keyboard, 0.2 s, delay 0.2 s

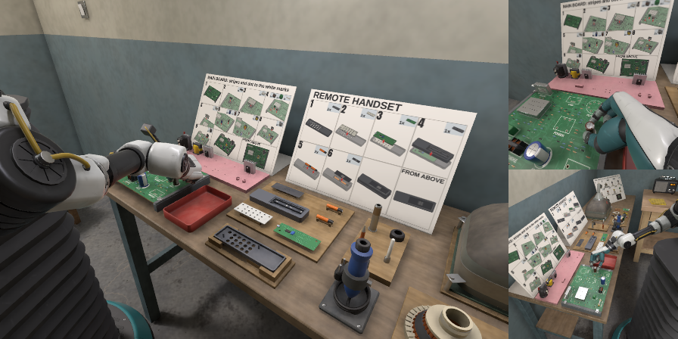R -234 409 708, -52 76 39, 61 0 79, 6, tips 17 31 125, 16 61 125, 7 45 63, -10 42 56, -22 42 51. Base. Camera 465, 0 48 88, 100 0 0

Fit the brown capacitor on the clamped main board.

> r11 w2 z19 thumb -1 -9 0 index 0 10 0 middle 0 0 4 ring 0 -1 5 little 0 -3 3
